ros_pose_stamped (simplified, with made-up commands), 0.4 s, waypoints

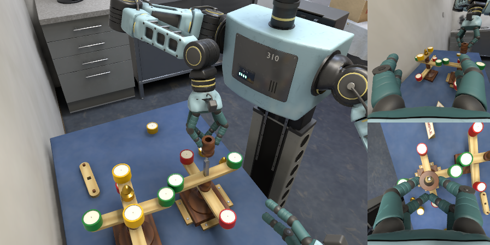R 338 13 273, 18 31 -93, 86 -52 0, 28, tips 18 -21 131, 19 23 131, -19 6 126, -19 -6 126. L 498 278 331, 16 -99 -7, -98 -15 -13, 112, tips 19 66 131, 19 -66 131, -19 -66 131, -19 66 131. Base. Camera 760 390 808, -51 -57 -65, -74 68 -1
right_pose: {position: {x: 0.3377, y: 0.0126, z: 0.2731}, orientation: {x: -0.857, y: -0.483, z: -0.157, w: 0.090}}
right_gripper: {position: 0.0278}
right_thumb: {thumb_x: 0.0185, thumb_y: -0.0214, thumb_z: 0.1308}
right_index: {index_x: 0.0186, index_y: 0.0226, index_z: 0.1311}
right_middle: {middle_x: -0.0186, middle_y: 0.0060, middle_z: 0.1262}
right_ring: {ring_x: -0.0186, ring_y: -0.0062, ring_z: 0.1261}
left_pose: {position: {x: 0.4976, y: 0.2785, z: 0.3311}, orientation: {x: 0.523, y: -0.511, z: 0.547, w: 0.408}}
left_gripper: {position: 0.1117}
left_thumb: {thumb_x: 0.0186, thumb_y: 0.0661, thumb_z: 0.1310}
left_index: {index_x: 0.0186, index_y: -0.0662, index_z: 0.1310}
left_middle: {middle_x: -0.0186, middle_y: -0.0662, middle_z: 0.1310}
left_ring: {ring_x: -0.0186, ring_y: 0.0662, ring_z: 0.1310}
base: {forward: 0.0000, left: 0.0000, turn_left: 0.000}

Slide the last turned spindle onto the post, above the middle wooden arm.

right_pose: {position: {x: 0.3386, y: 0.0119, z: 0.2421}, orientation: {x: -0.857, y: -0.484, z: -0.157, w: 0.086}}
right_gripper: {position: 0.0123}
right_thumb: {thumb_x: 0.0185, thumb_y: -0.0058, thumb_z: 0.1257}
right_index: {index_x: 0.0166, index_y: -0.0034, index_z: 0.1212}
right_middle: {middle_x: -0.0186, middle_y: 0.0000, middle_z: 0.1234}
right_ring: {ring_x: -0.0186, ring_y: -0.0004, ring_z: 0.1233}
left_pose: {position: {x: 0.4976, y: 0.2781, z: 0.3312}, orientation: {x: 0.523, y: -0.511, z: 0.547, w: 0.407}}
base: {forward: 0.0000, left: 0.0001, turn_left: 0.000}
